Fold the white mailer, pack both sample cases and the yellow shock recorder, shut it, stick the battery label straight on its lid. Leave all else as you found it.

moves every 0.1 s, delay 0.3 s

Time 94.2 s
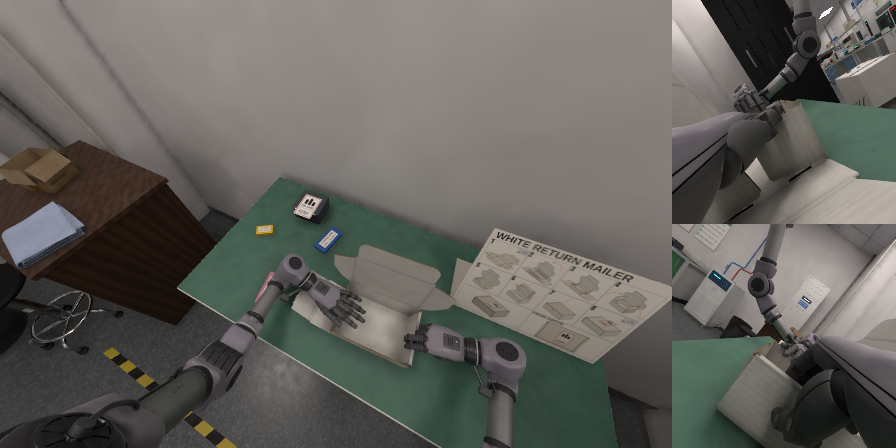C554 R558685275450585515418448524009t515538621i522564625m505562625r488543556l472540551e568649197 L501696298535587467422547540027t552395574i530360601m505346602r480356598l455375579e433650259

R496503501494500482500t502508498i500496499m500496498 L499508498l501502503
R496504500494500482500t502507498m500497499 L498507497t501501501l501503504
R496505500494500482500t501507498i500497499 Lt502501500
R495506499495500482500i500497499 L498507496l501503503
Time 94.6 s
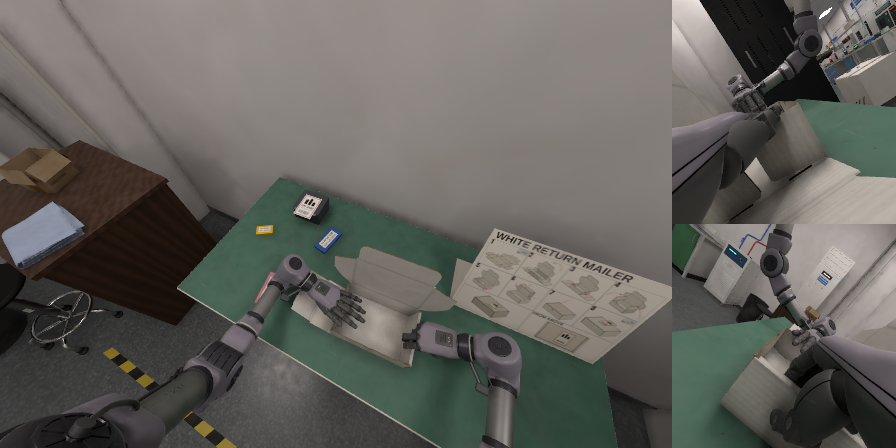C554 R557686275470595509409469527010t515536622i522562625m505560624r488543556l472540551e566650196 L501696299536587467422548541026t550394574i530360601m505346602r480356598l455376582e434650259

R496506499495500485500t500506498m500498499 Ll501502503
Rt500506499i500498500 L498507496
R499504498499500498500m500498500 Lt502501500
R500504498t500508498m500499500
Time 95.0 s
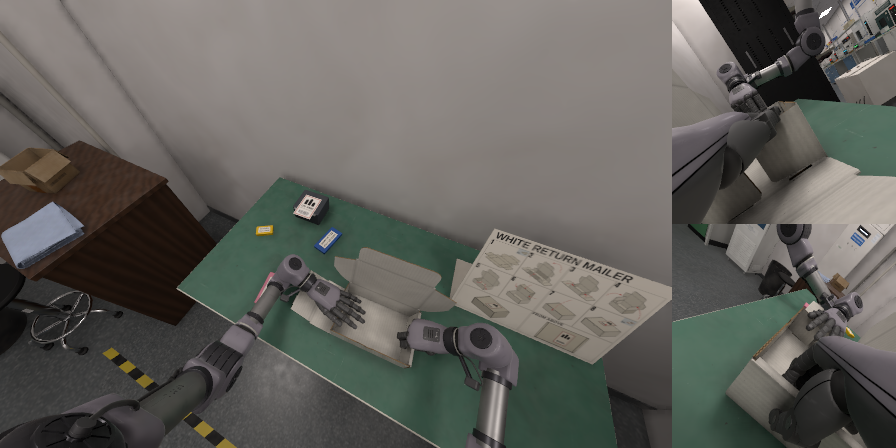C554 R557686275496600502404496528010t516536623i522562625m505560624r488543556l472540551e561651197 L501696298536587467422548541026t548394574i530359601m505346602r480356598l456379586e433650259

Ri500497499m500498500 Lt502500500l500501500
Rt500515495i500493498m500494498r500499500
Rt502524490i499488496m500490496 Lt504501500l500501500
Rt502526488i499487496m500489495 Lt503501500
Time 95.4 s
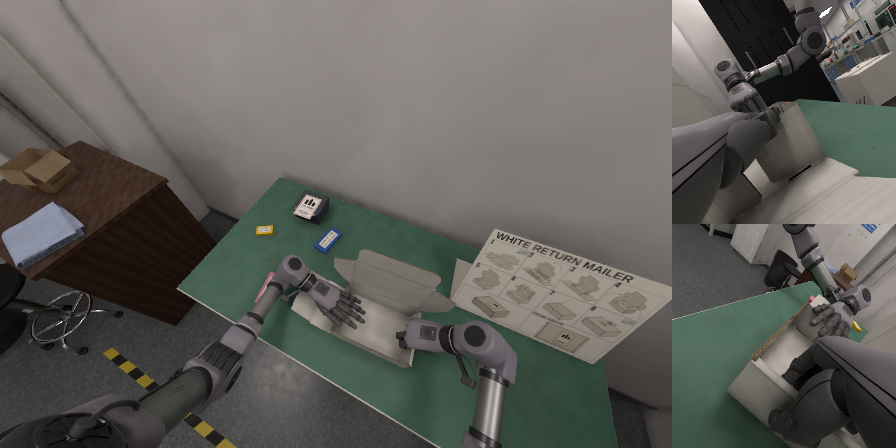C554 R557687275500600501404500529011t516536623i522563625m505561624r488543556l472540551e559651198 L501696298537587468422548541027t548394574i530359600m505346602r480356598l456379587e433651259

Rt502526488
Rm500489496 Lt502501501l500501501
Rr500501500
R499503499500500503500
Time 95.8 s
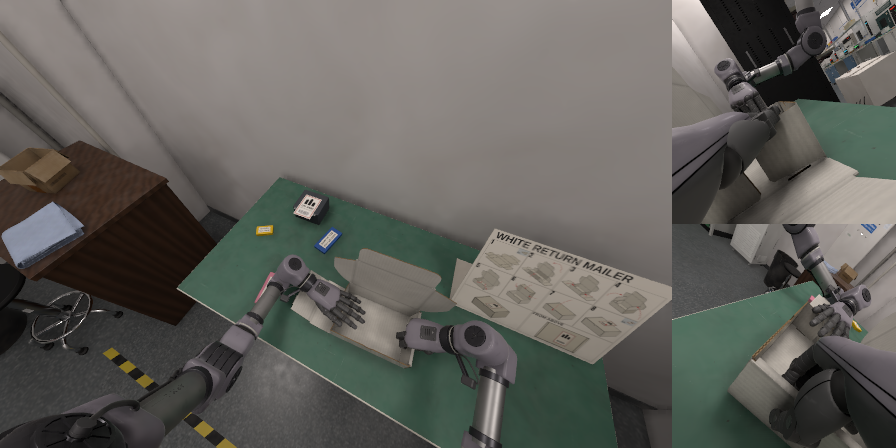C554 R557687275500600501404500529009t516537623i522562625m505560623r488542556l472540551e559651198 L501696298536587467422548541026t548394574i530359600m505346602r480356598l456379586e433650259

R500502498502500510500
R502501498504500517500
R502500498505500519500
R502500498505501518500t503525488i500492497m500493496r500499499 Lt503501500l500500501
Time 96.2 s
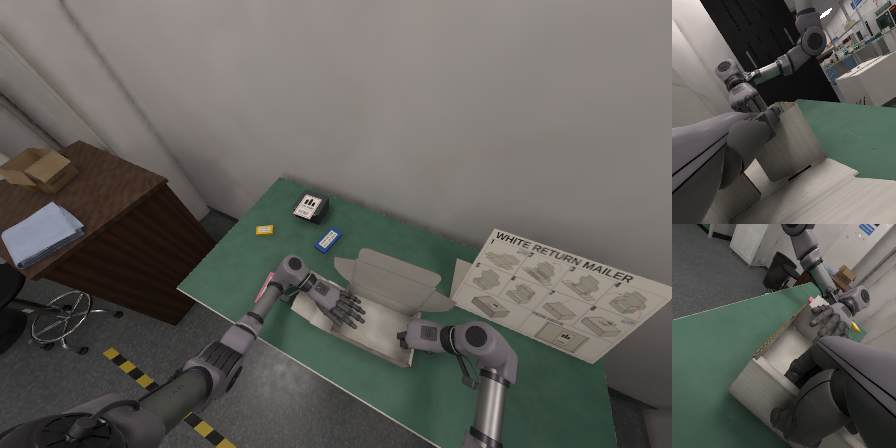C554 R557687275497600501404497529005t515538622i521558624m505557623r488544556l472540551e560651198 L501696298536587467422548541026t548394574i530359600m505346602r480356598l456380586e433650259

R503501498505501517500t503526488
R502501498503501513500 Ll500500501
R501501499501501508500m500493496 Ll500499499
hold
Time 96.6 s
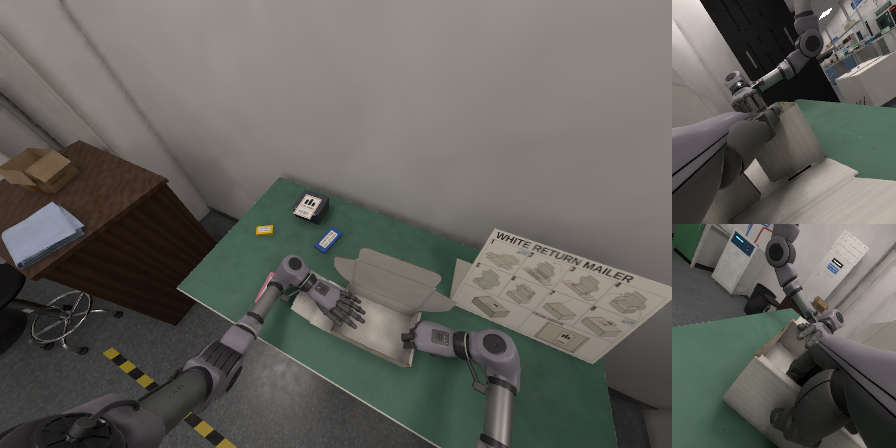C554 R557686275473596509408472527005t515537623i521558624m505557624r488544557l472540551e565650196 L501696298536587467422548541026t548394574i530359600m505346602r480356598l456379586e433650259

hold
hold
R497501499497500494500
R496502500495500487500
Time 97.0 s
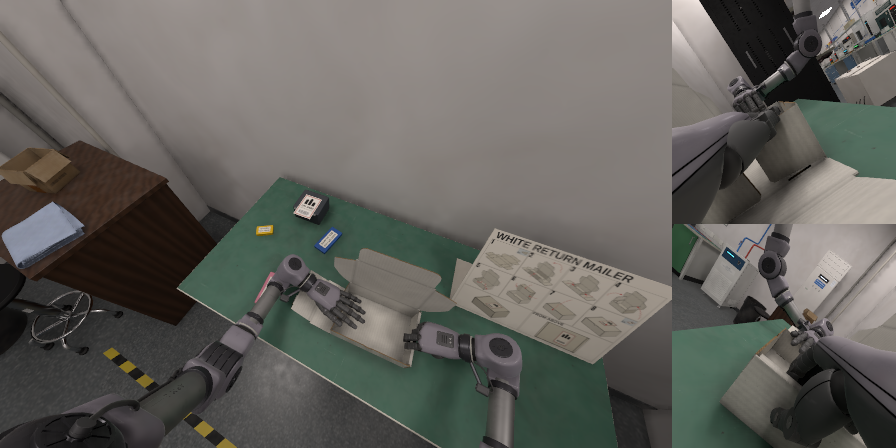C554 R557686275465593511411463526005t515538623i522559624m505557624r488544557l472540551e566650195 L501696298536587467422548541026t548394574i530359600m505346602r480356598l456377585e433650259

R496505500495500486500
R496508500495500488500t503527487i499488496m500489495
R495511500495500489500
R495514500495500489500t503525489i499486495m500487495
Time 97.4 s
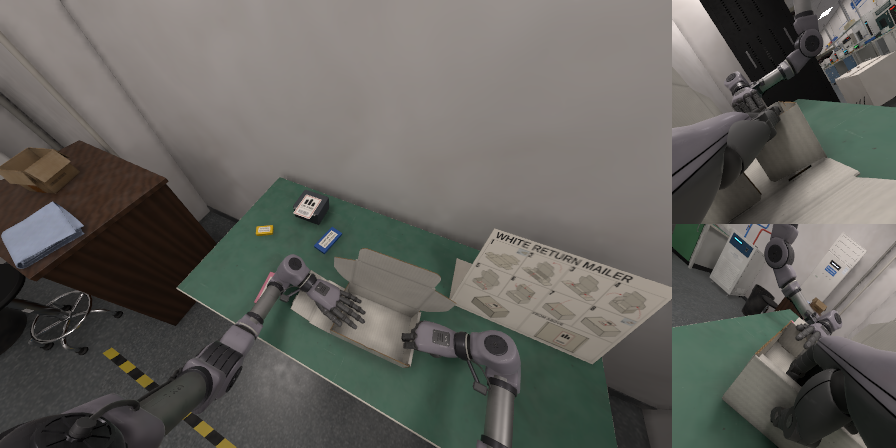C554 R557686275477597508407475527005t515539622i522559625m505558624r488543555l472540551e565650195 L501696298536587467422548541027t548394574i530359600m505346602r480356598l456377584e433650259

R495516500495500491500
R494518500496501495500
R494520499497501497500 Ll500501501
R494521499
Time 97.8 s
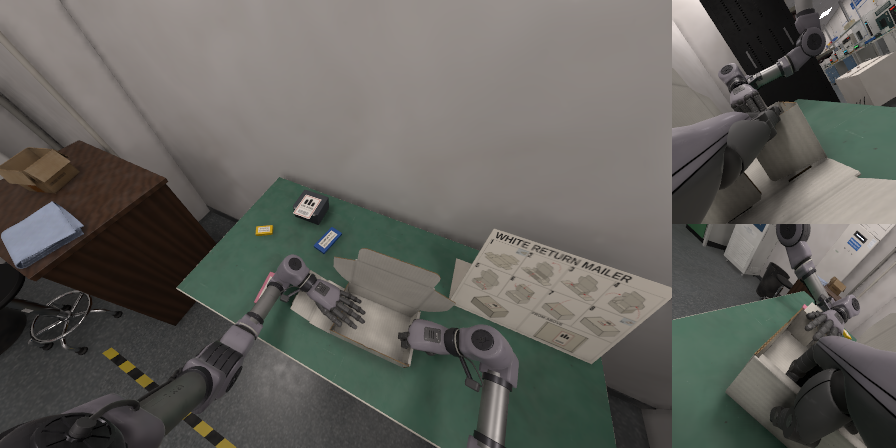C554 R557687276493600504404492528004t516538623i521558624m505556623r488543554l472540551e561651196 L501696298536587467422548541027t548394574i530359600m505346602r480356598l456377584e433650259

R494522499497500501500 Ll500502502
R494521499
hold
hold
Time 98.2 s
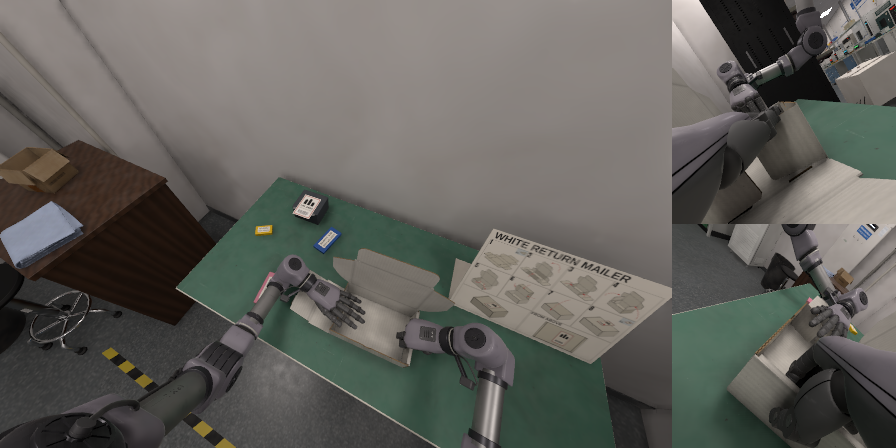C554 R556688276497600504404496528003t516537623i521556624m505554623r488543553l472540551e559651197 L501696298536587467422548541027t549394574i530359600m505346602r480356598l456377585e433651259

R495521498
hold
Li500500499
hold
R495520498
R496517499496501500500 Li501496495
R497512499496501499500
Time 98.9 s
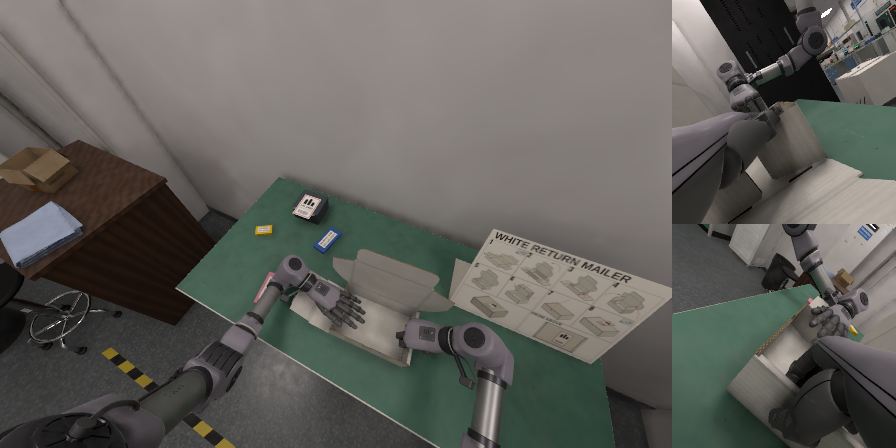C554 R556688276497600504404496528003t516537623i521556624m505554623r488543553l472540551e559651197 L502696298536587467422548541026t549394574i530359600m505346602r480356598l456378586e433650259

R499508500t502526489i499490496m500492496
R500505500497500499500 L498505497l500499500
R500504500 L502500495498498502500
L507493493497496502500
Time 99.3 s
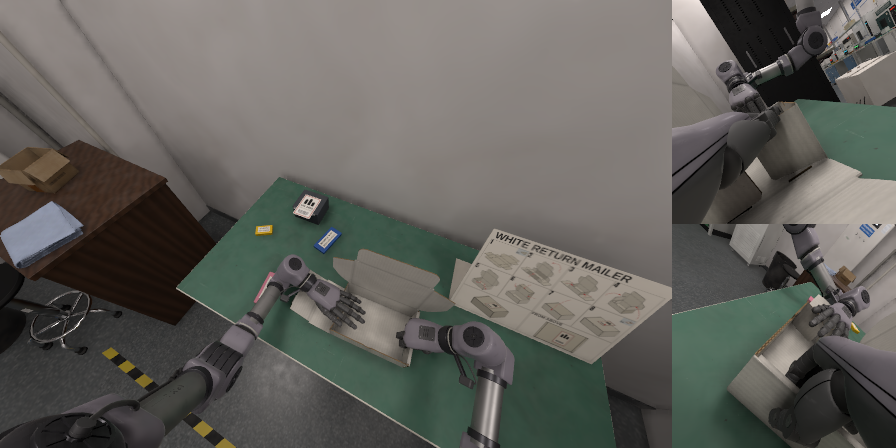C554 R556688276499600503404498528003t516537623i521556624m505554623r488543554l472540551e559651197 L501696298536587467422548541026t548394574i530360601m505346602r480356598l456378586e433650259

L507480495500495501500l500501501
L502468500504496499500t502500500
L490463505505497498500t503500500l500500499
L482462509505497498500t504501500l500500499
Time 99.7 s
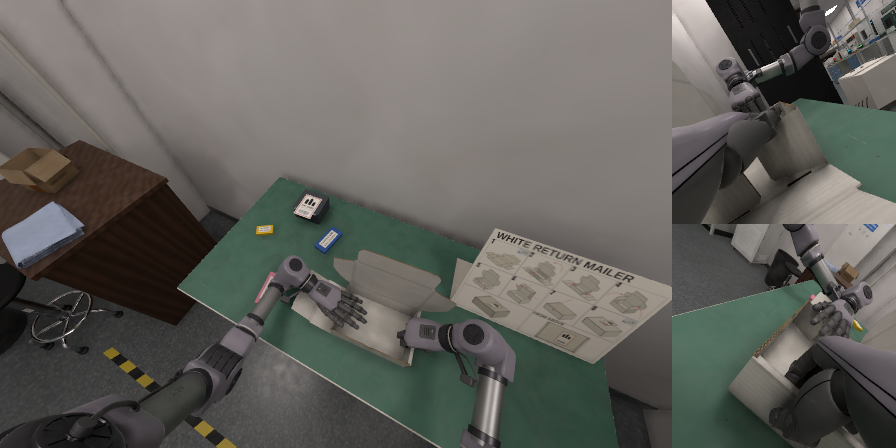C554 R557687276500600501404500528003t516537623i521557624m505555623r488543555l472540551e559651199 L503695297536587466420547537027t550395574i530360601m505346602r480356598l456377585e433651257

L474462512505498499500t503501500
L469464514505499499500
L467467515504499499500
L466466515504498500500
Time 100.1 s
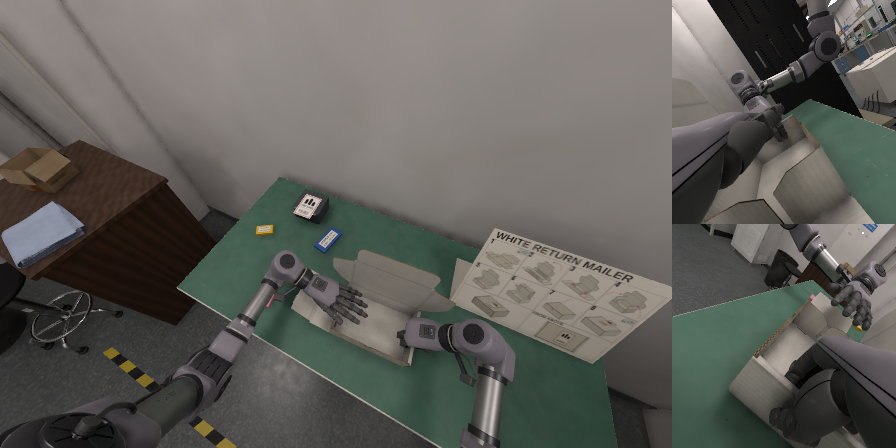C554 R557687276500600500404500528004t516537623i521557624m505555623r488543555l472540551e559651199 L500680299539588474419546536027t554395574i530359601m505346602r480356598l456378585e426651255

L466466515504498500500
L469469513504499499500
Rt503524489 L480480509
L493494503501500500500
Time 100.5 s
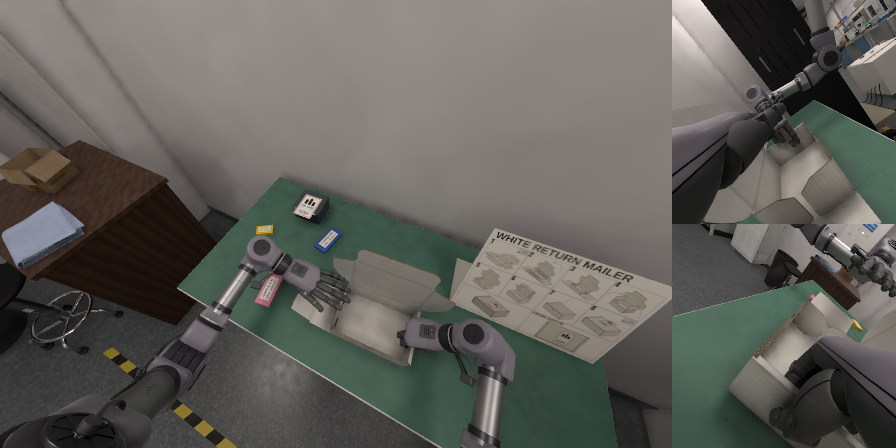C554 R557687276500600500404500528004t516537623i521557624m505555623r488543555l472540551e559651199 L487665305540590481419544537028t555396574i530359600m505346602r480356598l456378585e411646260

hold
hold
hold
hold
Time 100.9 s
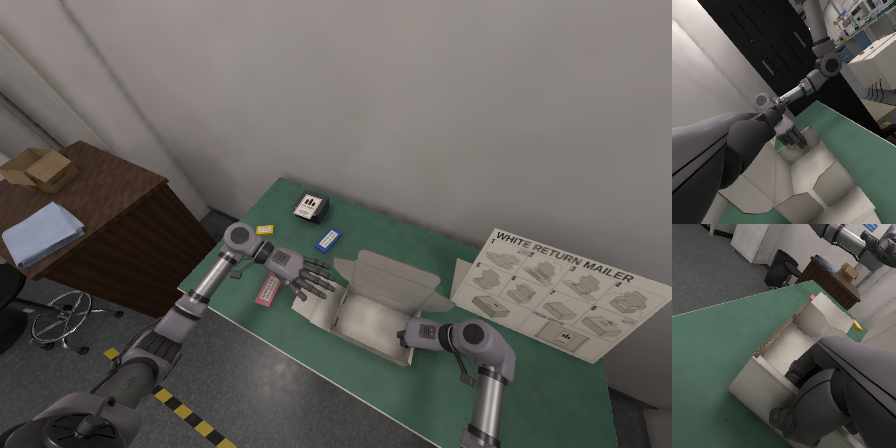C554 R557687276500600500404500528004t516537623i521557624m505555623r488543555l472540551e559651199 L478656309541590485418544538028t555396574i530359600m505346602r480356598l456378585e401640263

hold
L500500501
hold
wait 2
Lt504502501i500499499m500501501
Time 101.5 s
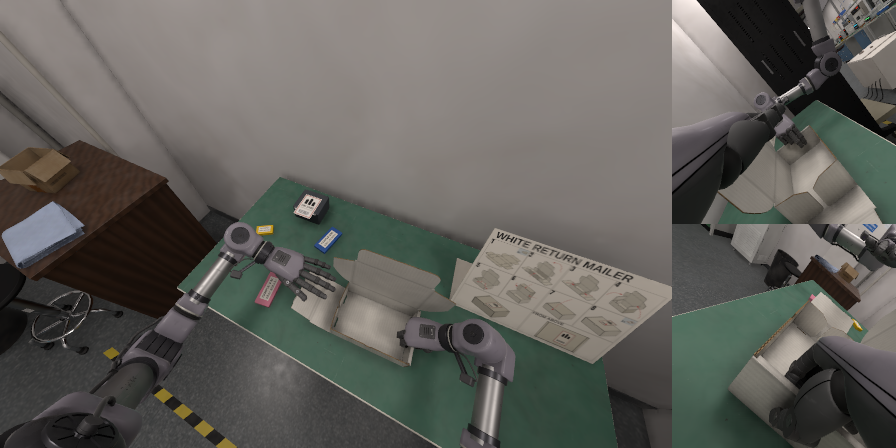C554 R557687276500600500404500528003t516537623i521557624m505555623r488543555l472540551e559651199 L478656309541590485418543538028t555396574i530359600m505346602r480356598l456378585e401640263

Lt519519512i499507507m500507507r501508508l500501502
Lt521548530i498516514m500518515r505547523l504519515
Lt500576544i497526519m500534520r508590505l513562514
Lt457591540i497526516m500536516r507591466l517580483
Lt446572523i498518510r504557449l512561462
Lt458543505i499511505m500515503l504525461
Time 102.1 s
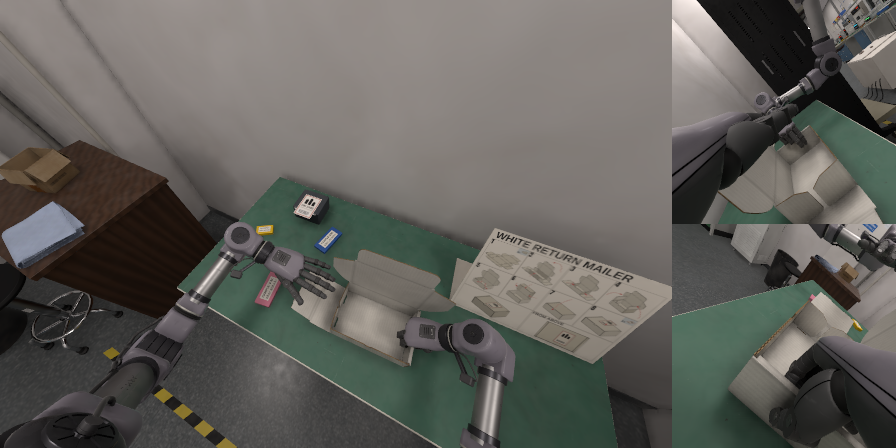C554 R557687276500600501404500528003t516537623i521557624m505555623r488543555l472540551e559651199 L478656309541590485418543538038t572413585i529366607m505354609r481369609l457382589e401640264

Lt477520497
Lt488508497r500500494l500500494
Lm500501500l500500498
hold
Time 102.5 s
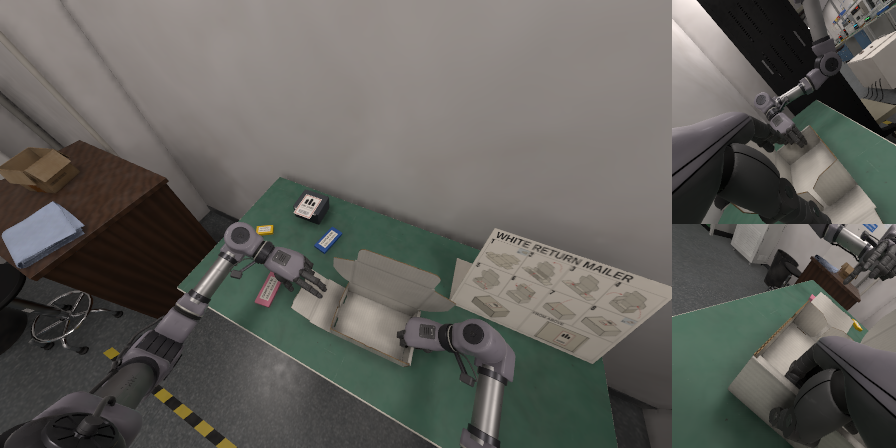C554 R557687276500600501404500528003t516537623i521557624m505555623r488543555l472540551e559651199 L478656309541590485418543538096t527504625i526392623m505390625r489460572l473462566e401640264

Lt499501500
hold
hold
hold
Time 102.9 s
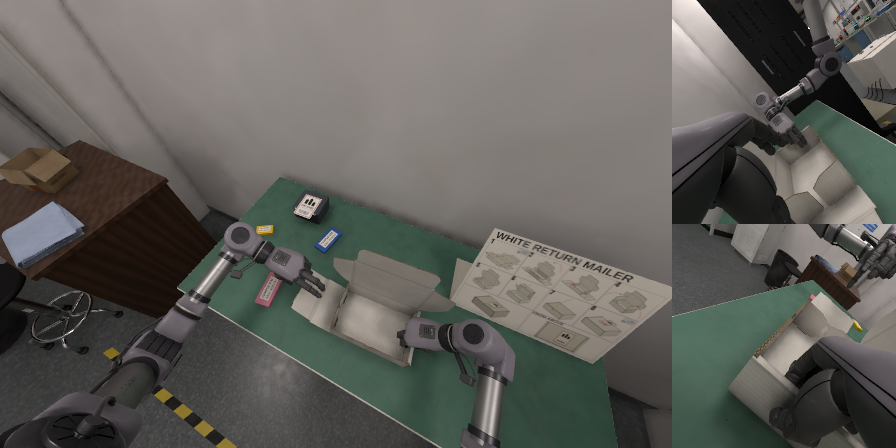C554 R557687276500600501404500528003t516537623i521557624m505555623r488543555l472540551e559651199 L478656309541590485418543538096t515511623i526395624m505394625r489460566l473462560e401640264

hold
L494504502499499500500t500498501i499506501m500502500
L488507504t500495501i499510501m500506500
L484509505499498499500t500491501i499512501m500509500
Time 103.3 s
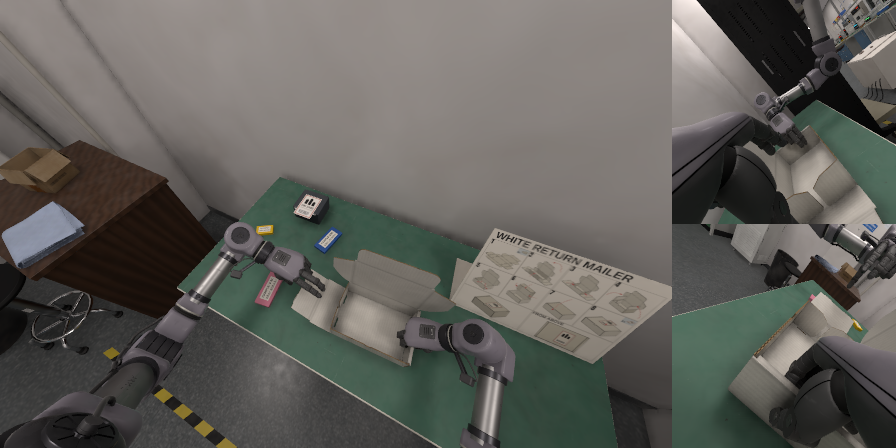C554 R557688276500600501404500528003t516537623i521557624m505555623r488543555l472540551e559651199 L478656309541590485418543538096t515512623i526395624m505394625r489460566l473463560e401640264

L485508505499498499500t500489501i499511500m500511500
L485508505499498500500t500488501i499510500m500511500
L485508506499498500500i499510500m500511500
L485509505498498499500t500496499i499511500m500511500
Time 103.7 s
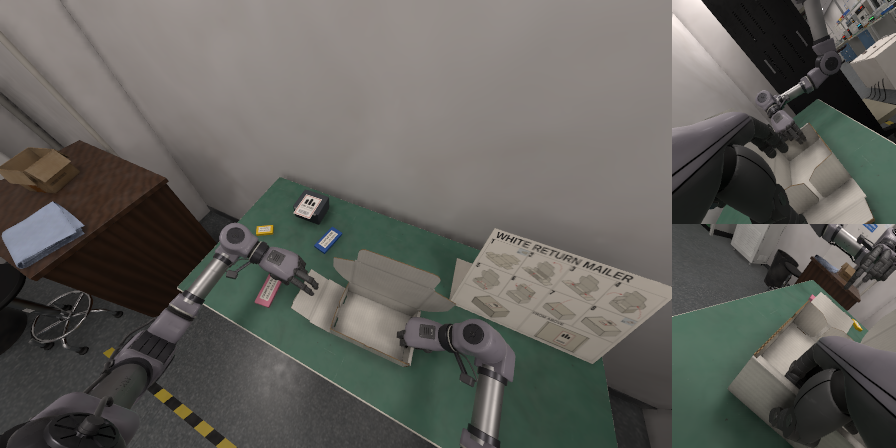C554 R557688276500600501404500528004t516537623i521557624m505555623r488543555l472540551e559651199 L474659311542589485418545536088t515507624i525406625m505401625r489460566l473463560e398639263

L485509505498498499500t500499498i500505500m500511500
L485509505499498500500t500496499i500505500m500505500
L486509505499498500500t500492500m500505500
L489511505t500490500m500503500
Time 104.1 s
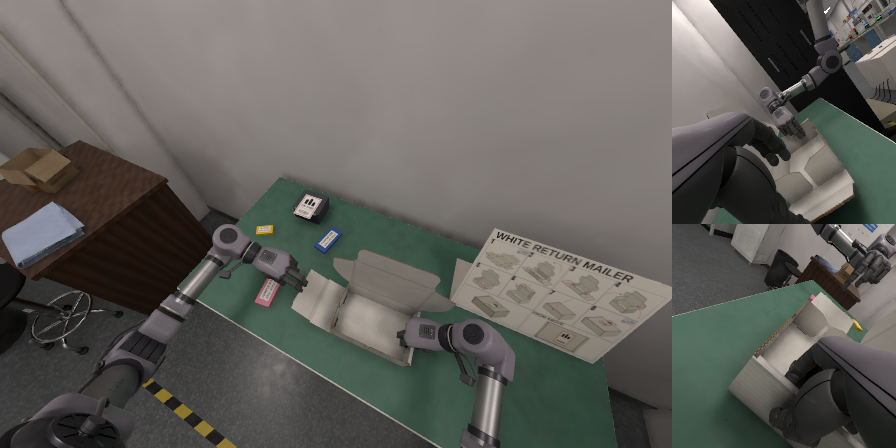C554 R557688276500600501404500528004t516537623i521557624m505555623r488543555l472540551e559651199 L468662313544589484418546532064t515496625i524419625m505415625r489460566l473463560e394637262

L492513504500501499500t500497500i500503500m500504500
L494515503500502499500t500488499i499507499m500509498r500500498l500500498
L494516502499502499500t500499500i500499500m500501500r500500501l500500499
L495516503500502499500t500499500i500499500r500500501l500500501
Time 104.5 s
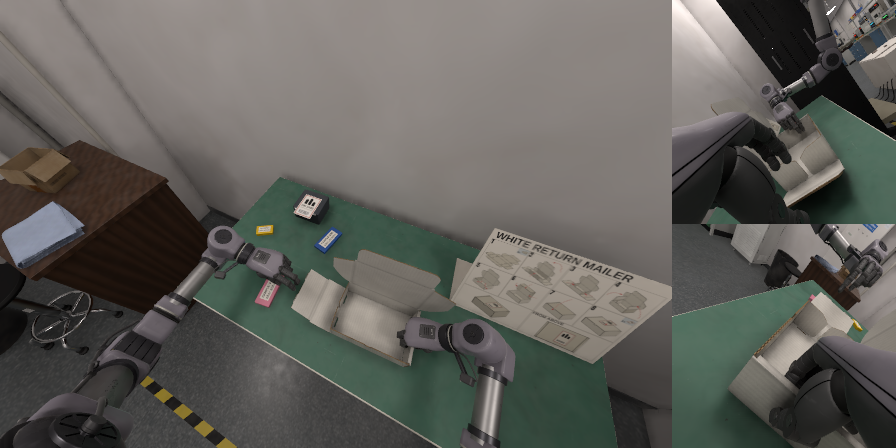C554 R557688276500600501404500528004t516537623i521557624m505555623r488543555l472540551e559651199 L462667315544588484417547530051t515488625i523422625m505421625r489460566l473463560e392635262

L495516503500503499500t500502500i500496500m500496501r500500501l500500501
L495517503
L495517503500502500500i500499500
L495520502500502500500
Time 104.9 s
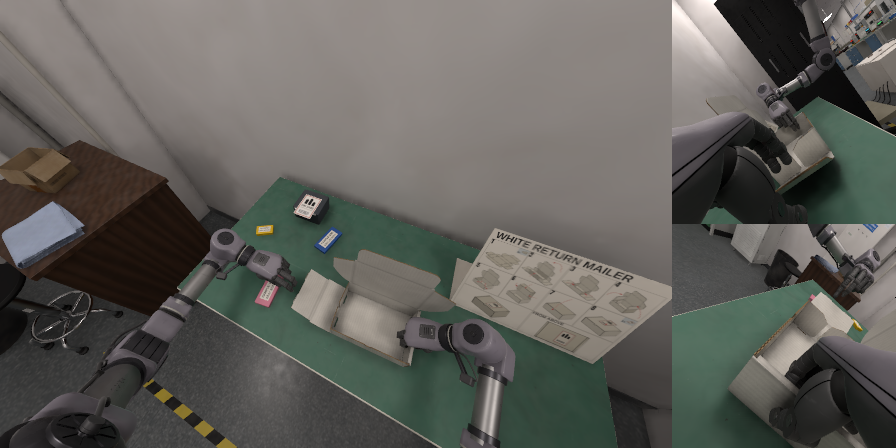C554 R557688276500600501404500528004t516537623i521557624m505555623r488543555l472540551e559651199 L460673316546587482419549533046t515485624i523423625m505423625r489460566l473463559e395637263

L497523501
L504521499499501499500
L511516495t500502500i500498500m500498500
L517500493499500498500t500505500i500495500m500494500
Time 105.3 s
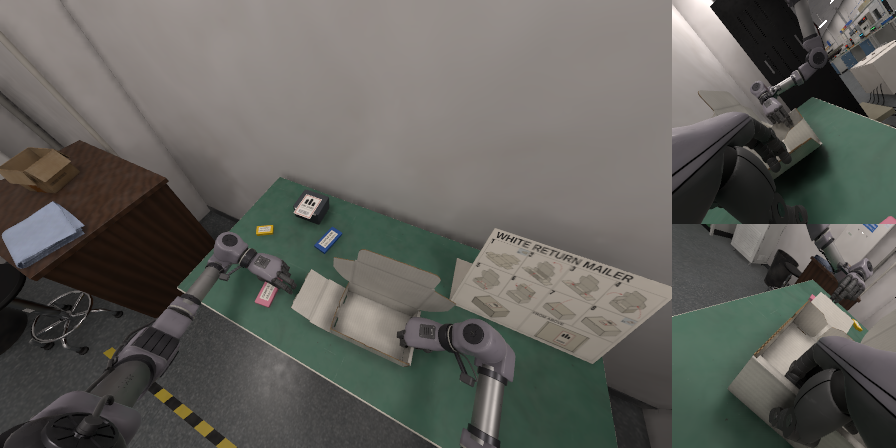C554 R557688276500600501404500528004t516537623i521557624m505555623r488543555l472540551e559651199 L458681317546587480421550535047t515484624i523422625m505423625r489460566l473463560e400638265

Rt503523490i499488495m500490495 L521487491499500496500t500506500i501494500m500493500
L528480488498500496500m500495500
L533481485
L537484484499499499500m500499500
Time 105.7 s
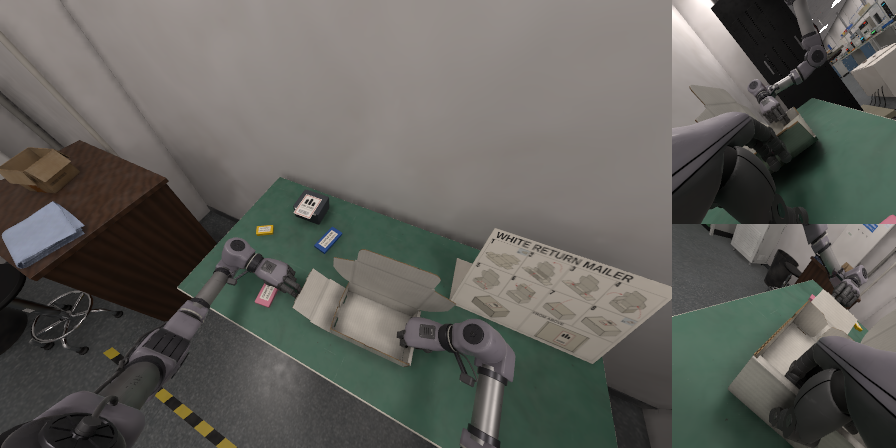C554 R557688276500600501404500528004t516537623i521557624m505555623r488543555l472540551e559651199 L464685315548585478422553535053t515487624i524419625m505419625r489460566l473463560e404641264

L539487483500500499500
L538491483
L537495484500500500500
L534499485500500501500
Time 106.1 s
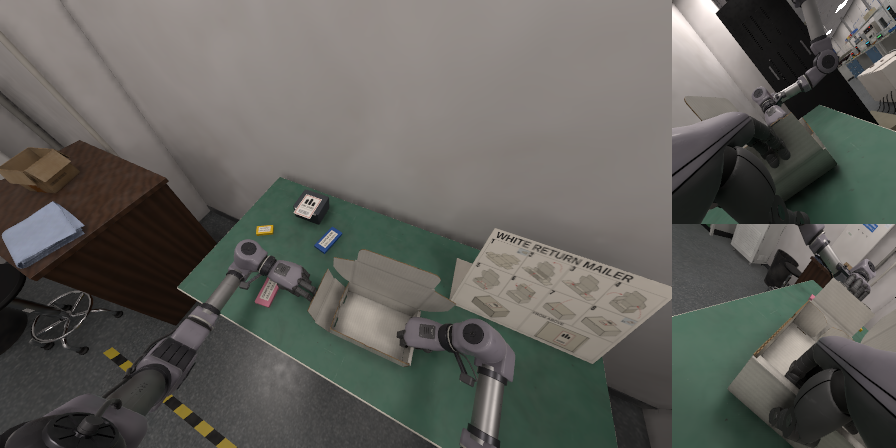C554 R557688276500600500404500528003t516537623i521557624m505555623r488543555l472540551e559651199 L479677309551583477424555533059t515490624i524416625m505416625r489460566l473463560e408645260

L532501486501500502500m500499500
L528503488502500503500
L526504489502500504500m500499500
L527506488502500505500i500498500
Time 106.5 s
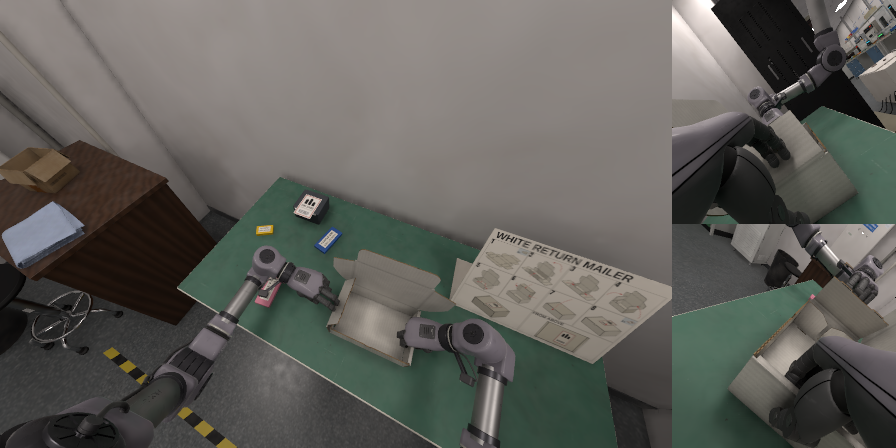C554 R557688276500600500404500528003t516537623i521557624m505555623r488543555l472540551e559651199 L494675302550584477424555534060t515490624i524416625m505416625r489460566l473463560e417649255

L526506488502500505500t500498500i500502500m500501501
L515505492502500506500t500496500i500502500
L504505497503501506500t500488500i500506500m500506500r500500498l500500498
L500506499503501505500t500490500i500503500m500503500r500500497
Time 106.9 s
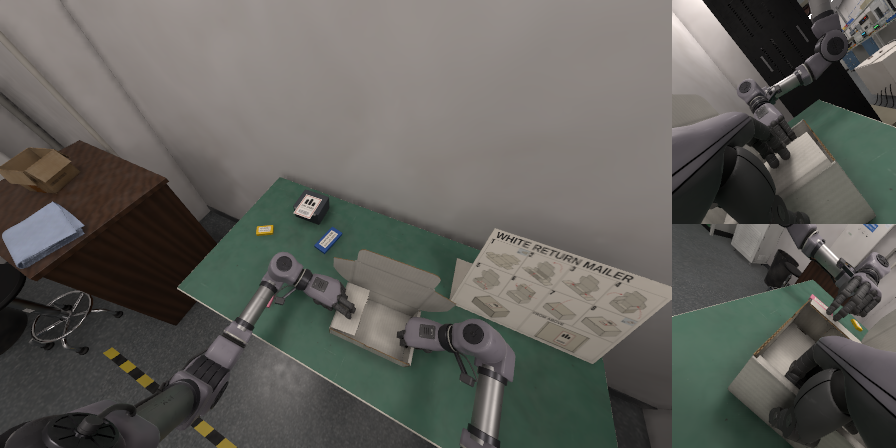C554 R557688276500600500404500528003t516537623i521557624m505555623r488543555l472540551e559651199 L505677297545587480420549536059t515490624i524416625m505416625r489460566l473463560e427652252

L500506499502501505500
L500507499501501505500l500499499
L500508499502501504500
L499507499502501504500
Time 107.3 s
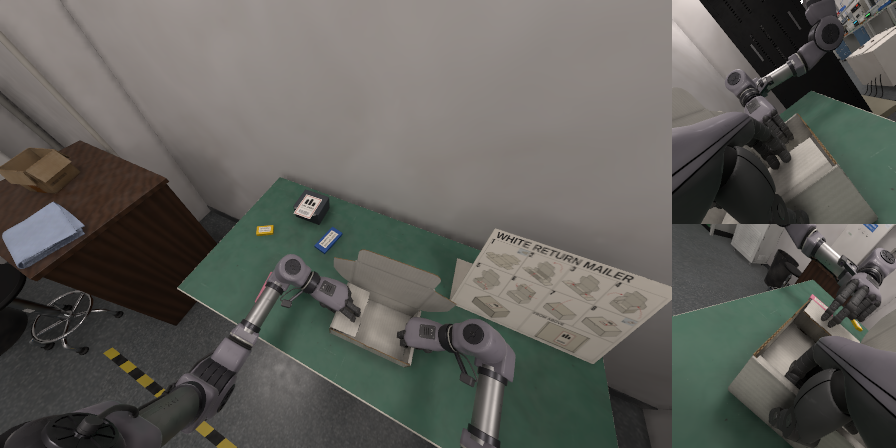C554 R557688276500600500404500528004t516537623i521556624m505555623r488543555l472540551e559651199 L507679296537591483417541538054t515488624i523420625m505418625r489460564l473463558e431653250

L499507499502501504500
L499507499501501504500t501496500i500501500r500499499l500500499
L499506499501502504500t501494500i500504500m500505499
L499505500501502503500i500505500
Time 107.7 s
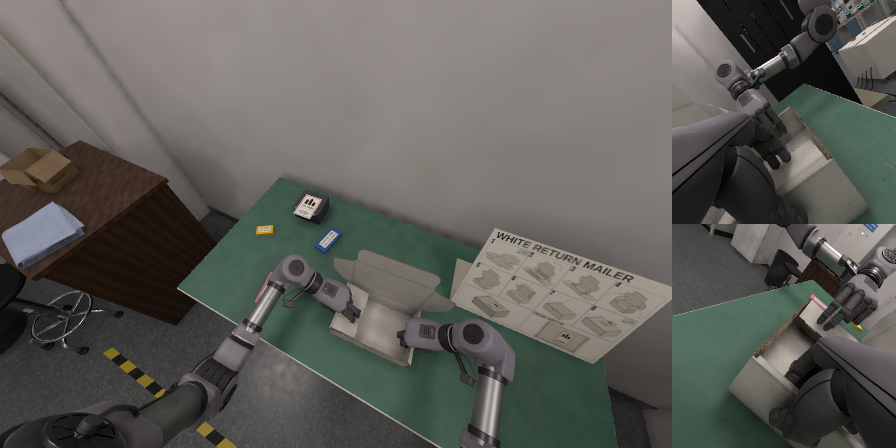C554 R557688276500600500404500528003t516537623i521557624m505555623r488543555l472540551e559651199 L507681296531594486415534540052t515486624i524420625m505418625r489460563l473462557e432653251

L498506500502501503500t501494500m500505500
L498506499501501503500t500494500i500504500m500504500
L498505499501501503500t500494499i500505500
L498504500501501503500t500494499m500503499
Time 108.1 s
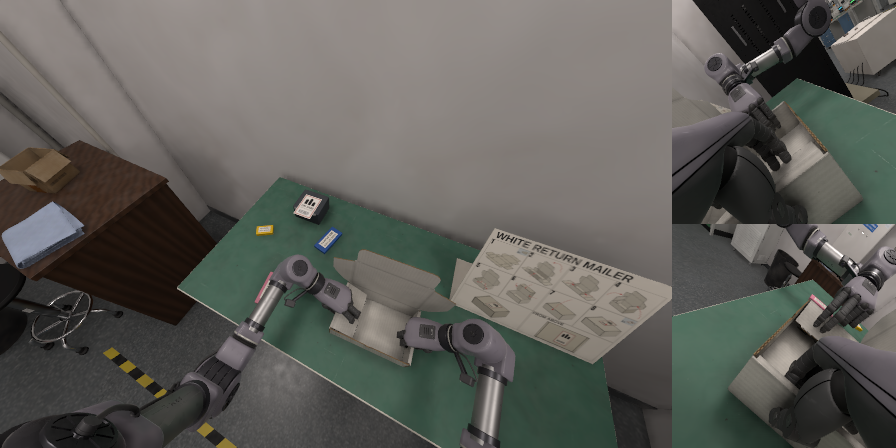C554 R557688276500600500404500528003t516537623i521557624m505555623r488543555l472540551e559651199 L507683297526596487414529542048t515484624i523422625m505421625r489459562l473462556e433653251

L497504500502501503500t500493499i500505499m500504499
L498503500502501503500i500505499
L498503499501502503500i500505499m500503500
L498503500501502504500t500494499
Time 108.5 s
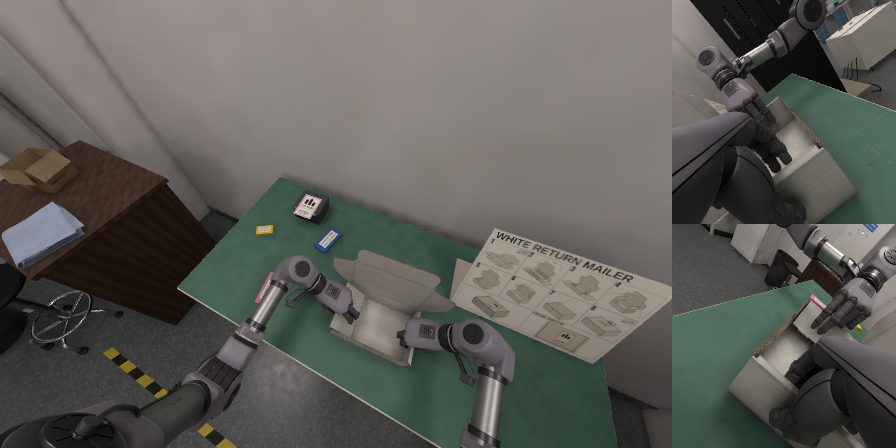C554 R557688276500600500404500528003t516537623i521557624m505555623r488543555l472540551e559651199 L506685297521597489413524544042t515481624i523424626m505424625r489459562l473462556e434653251

L498503500502501504500t500492499i500505499m500503500
L498502500502501503500t500492499i500506500m500503500r500500499
L498502500502501503500t500491499m500504500l500500499
L498502500502501504500t501491499i500507499m500505499
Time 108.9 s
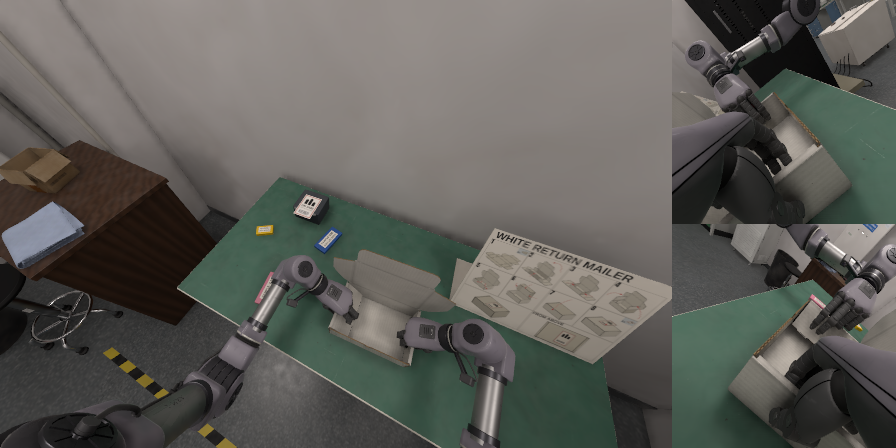C554 R557688276500600500404500528003t516537623i521557624m505555623r488543555l472540551e559651199 L505685297516598491413518546037t515479624i523426625m505427625r489459562l473462556e435653251

L499502500502501504500t501490498i499509498m500506498r500500499
L499501500502501503500t501489498i499509498m500506498l500500499
L499501500501501503500t501488497i499508498m500505499r500500499
L499501500501500503500t501487497i500508498r500500499
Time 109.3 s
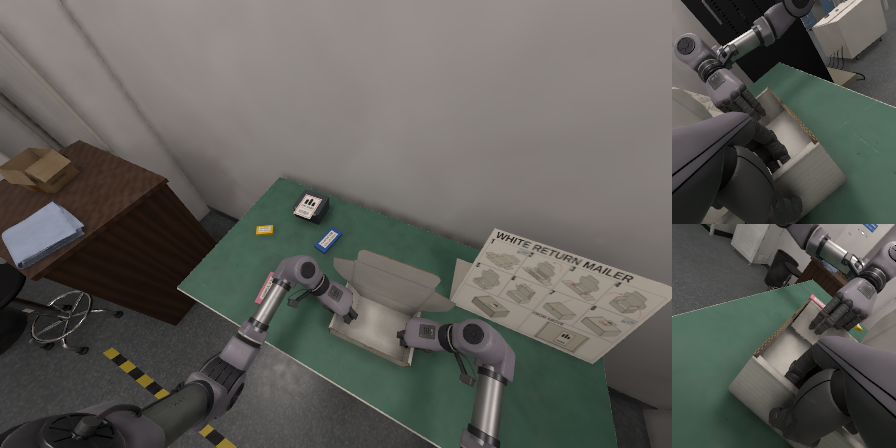C554 R557688276500600500404500528004t516537623i521557624m505555623r488543555l472540551e559651199 L504686297511599494413512547029t515474623i523429625m505430624r489459561l473462555e436653251

L499501500502500504500t501487497i500508499m500504500l500499499
L498501501502500504500t501486496i500508498m500505499r500499499
L498501502502500504500t501486496i499509498m500506499r500499499
Lt501485496i499510498m500506499r500499499l500500499
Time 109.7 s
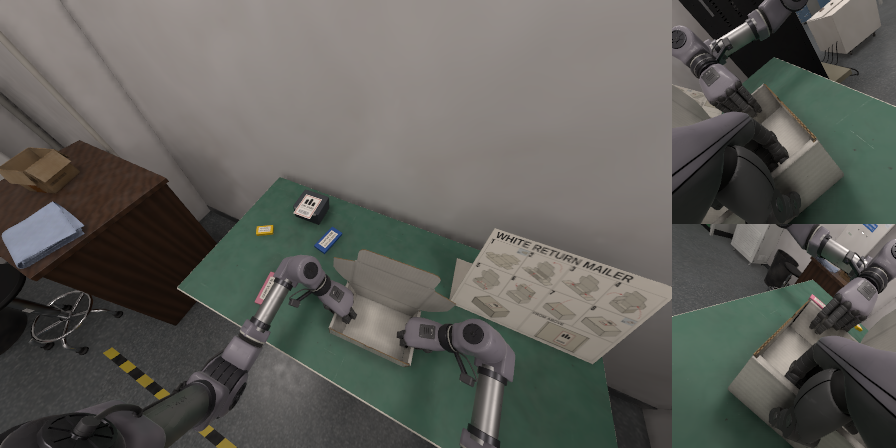C554 R557688276500600500404500528004t516537623i521557624m505555623r488543555l472540551e559651199 L504686297506600496413507548021t515470623i522433624m505434624r488459560l473462555e437653251

Lt502486496i499511497m500507498r500500499
Lt502483495i499512497m500508497r500500499
Lt502481494i499513496m500509497r500500499
Lt502480493i499514496m500510497r500500499l500499499
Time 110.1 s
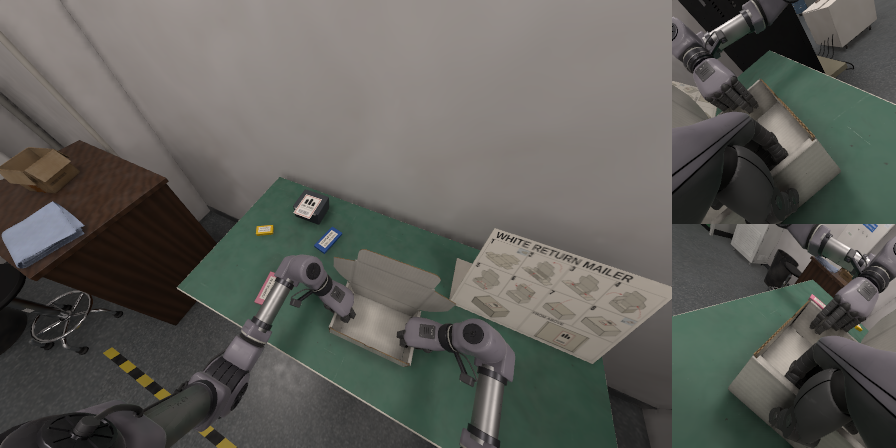C554 R557688276500600500404500528003t516537623i521557624m505555623r488543555l472540551e559651199 L503687298502600499412502548016t514467623i522435625m505437624r488458559l473461553e438653251

Lt502479492i499515495m500511496
Lt502478492r500499499
Lt503477491i499516495m500512495r500499499l500500499
Lt503476490r500499499
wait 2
L499502500
L499503500500500499500
L498503501497500495500
L497502501494500489500
L496502501492500485500
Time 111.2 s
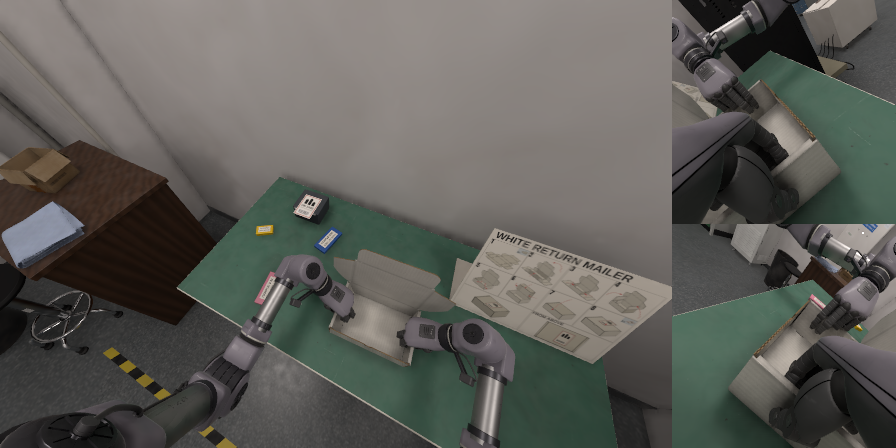C554 R557688276500600500404500528003t516537623i521557624m505555623r488543555l472540551e559651199 L503686298502600499412502548015t514467623i522436625m505437624r488457557l472460551e438653251

L496501501491500484500
L497500502492500485500t503478491i499517493m500513494r500500499
L498500501493500487500
L499500500495500492500
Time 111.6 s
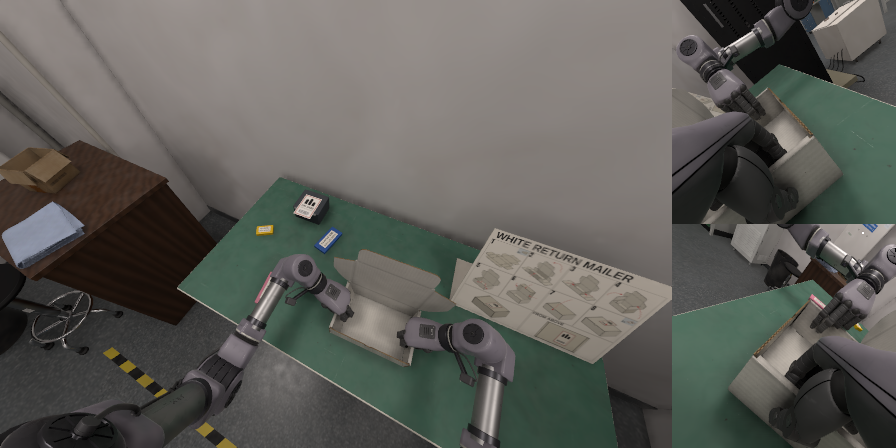C554 R557688276500600500404500528004t516537623i521557624m505555623r488543555l472540551e559651199 L503687298516598491414518547014t514465622i522436625m505437625r488457557l472460551e433652253

hold
L500500500
hold
hold
